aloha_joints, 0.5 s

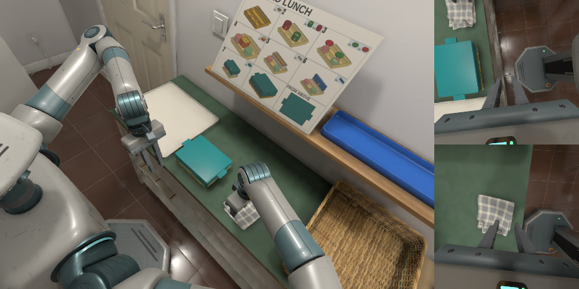R joints 126 57 -122 127 -78 78 -23, 483 -308 75, 4 -1 -100, -100 8 -4, 43. L joints 107 25 -84 136 105 -75 22, 362 2 131, 0 -24 -97, -100 -1 0, 28. Torso joints 543. Base. Camera 171 -380 825, 49 34 -80, 68 -72 11
[1.876, 0.437, -1.459, 2.369, 1.841, -1.308, 0.391, 0.22, 2.198, 0.998, -2.131, 2.209, -1.361, 1.357, -0.394, 0.34, 0.543, 0.000, 0.000, 0.000]

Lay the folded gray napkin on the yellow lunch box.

[1.876, 0.436, -1.460, 2.369, 1.840, -1.308, 0.392, 0.22, 2.208, 1.020, -2.136, 2.247, -1.369, 1.363, -0.306, 0.34, 0.543, 0.000, 0.000, 0.000]
